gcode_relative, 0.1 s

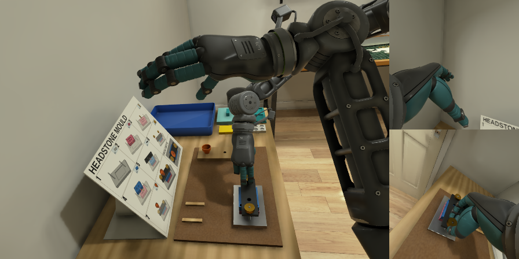R 446 -181 901, 0 0 -100, 10 99 0, 20, tips 16 29 124, 24 63 126, 6 64 125, -10 42 56. L 558 30 1296, 80 -15 -57, -52 -64 -57, 96, tips 15 12 123, 21 -106 124, 4 -106 125, -13 -107 122. Camera 465 371 1435, 18 -83 -53, -98 -14 -13

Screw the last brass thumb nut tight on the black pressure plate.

T1 G91 G1 X0.0 Y0.0 Z0.0 A-0.1 B0.1 C-8.5 S4.7
